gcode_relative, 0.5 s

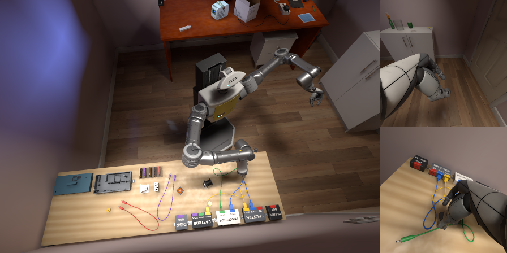R 560 -164 110, 3 19 -98, 79 -60 -10, 10, tips 17 32 123, 18 69 124, 7 47 80, -11 43 71. L 470 542 242, 55 -15 -82, -26 -97 0, 16, tips 15 -28 134, 16 -74 136, 7 -47 80, -11 -43 71. Base. Camera 624 -586 1335, -40 21 -89, 52 85 -3

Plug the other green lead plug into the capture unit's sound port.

T1 G91 G1 X-24.4 Y67.6 Z-32.9 A0.7 B1.2 C24.3 S10.0
T2 G91 G1 X0.0 Y0.0 Z0.0 A0.0 B0.0 C0.0 S15.7
